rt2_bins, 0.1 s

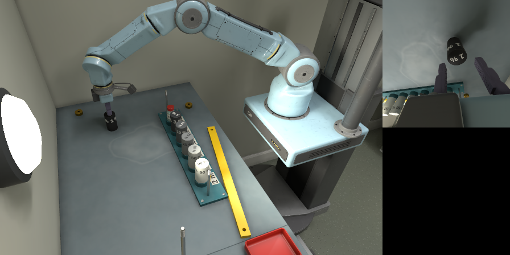R 693 -177 99, 1 0 -100, 0 -100 0, 50. Camera 710 698 736, -27 -71 -65, -94 35 0

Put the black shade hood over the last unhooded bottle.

0 129 128 124 128 128 128 78
